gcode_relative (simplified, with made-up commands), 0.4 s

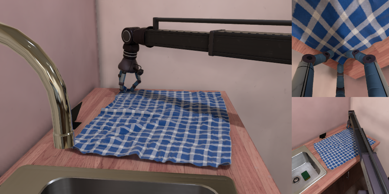R 144 -1027 20, 2 -21 -98, 82 -55 13, 35, tips 0 -27 146, 22 12 147, -22 13 147. Camera 896 -37 369, -63 -71 -30, -75 66 -1

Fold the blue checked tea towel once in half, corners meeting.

G91 G1 X-0.1 Y0.0 Z0.0 A0.0 B0.0 C0.0 S20.2
M100 (thumb) 0.0 4.7 0.0
M100 (index) -5.5 -3.2 0.1
M100 (middle) 5.5 -3.2 0.1
